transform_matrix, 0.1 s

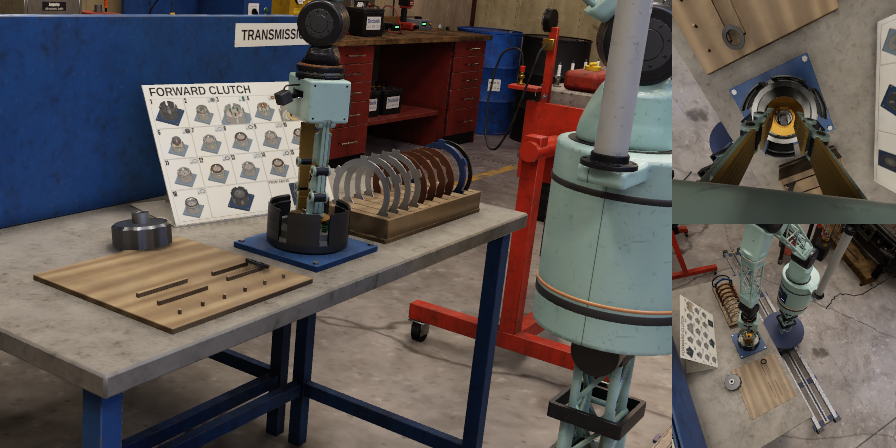R 529 252 84, 0 0 -100, 85 -53 0, 42. Camera -522 1673 535, 55 -79 -27, -81 -59 8
matrix: 0.526 0.851 0.001 0.529 0.851 -0.526 0.002 0.252 0.002 -0.001 -1.000 0.084; gripper: 0.042

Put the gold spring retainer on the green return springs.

matrix: 0.526 0.850 0.002 0.529 0.850 -0.526 0.002 0.252 0.003 0.000 -1.000 0.084; gripper: 0.057
